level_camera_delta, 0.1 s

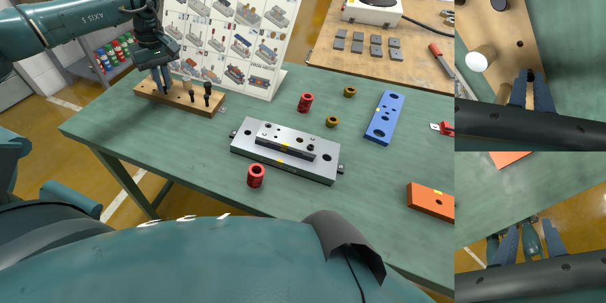R 357 260 72, 0 100 0, 79 0 -61, 36. L -184 354 517, 0 100 0, -81 0 -58, 11. Base. Head 24 52. Camera 406, 0 79 61, 100 0 0

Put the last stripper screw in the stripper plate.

R500500500500500500500 L500495500500500500489
